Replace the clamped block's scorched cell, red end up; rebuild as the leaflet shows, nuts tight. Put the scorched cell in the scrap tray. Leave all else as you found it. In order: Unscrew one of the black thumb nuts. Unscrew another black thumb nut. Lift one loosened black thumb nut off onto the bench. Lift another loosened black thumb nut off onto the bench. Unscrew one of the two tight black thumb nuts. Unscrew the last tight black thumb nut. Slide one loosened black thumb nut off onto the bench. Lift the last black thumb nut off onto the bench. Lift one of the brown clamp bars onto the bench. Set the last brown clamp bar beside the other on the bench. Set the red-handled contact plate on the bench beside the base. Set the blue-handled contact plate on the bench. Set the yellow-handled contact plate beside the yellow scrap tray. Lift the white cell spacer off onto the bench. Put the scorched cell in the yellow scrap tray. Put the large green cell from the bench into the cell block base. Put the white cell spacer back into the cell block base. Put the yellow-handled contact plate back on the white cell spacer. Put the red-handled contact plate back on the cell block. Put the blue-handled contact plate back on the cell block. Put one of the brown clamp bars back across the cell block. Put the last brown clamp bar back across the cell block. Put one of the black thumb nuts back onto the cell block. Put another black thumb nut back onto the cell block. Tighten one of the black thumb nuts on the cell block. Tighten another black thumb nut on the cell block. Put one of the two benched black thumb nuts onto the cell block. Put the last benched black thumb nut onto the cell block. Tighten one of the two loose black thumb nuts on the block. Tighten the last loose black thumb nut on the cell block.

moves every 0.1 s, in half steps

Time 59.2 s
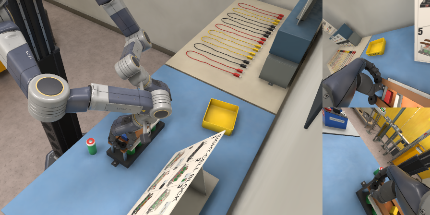C547 R479692383499600500400499510018t516531624i524564625m506562625r490543556l478542551e439618364 L510692429501600500404501474018t515471624i524439626m506438625r490457556l478459551e485663497

hold
hold
Rt500508498i500496499 L498500499
hold
hold
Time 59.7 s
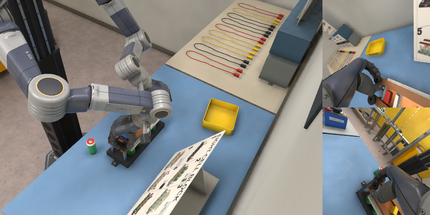C547 R479692383499600500401499510018t515530624i524564625m506562625r490543556l478542551e439618364 L510692429501600500403501474018t515471624i524439626m506438625r490457556l478459551e485663497

L499498502
hold
Lt501489497i499506498m500505498
L497502501t500496499i500502499m500502499
L497506501500502500500t500501500i500499500m500499500
L497504501500506500500t500502500i500498500m500498500
L497500501500514500500t500503500i499497500m500497500
